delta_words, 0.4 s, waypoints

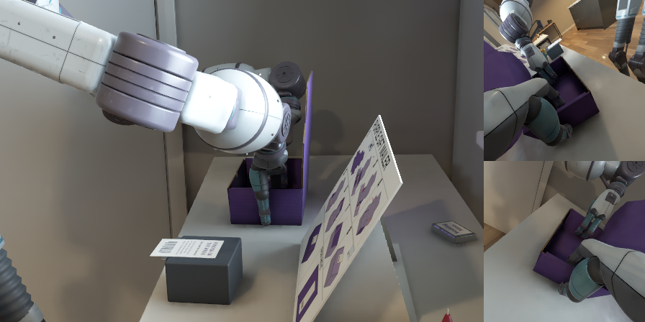R 35 522 1404, -1 100 -9, 20 9 98, 5, tips 21 44 153, 30 68 152, 6 70 153. L 72 506 1628, 1 100 -2, 15 2 99, 25, tips 22 -38 152, 30 -83 155, 6 -83 155. Base. Camera 543, -1 27 96, 100 4 0

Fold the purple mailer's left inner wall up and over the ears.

R left 1 down 14 near 3 tipnear 1 close 5t502511497i500499500m500498500 L right 1 down 1 tipaway 0 close 16t500495499i500505500m500506500 B500500500
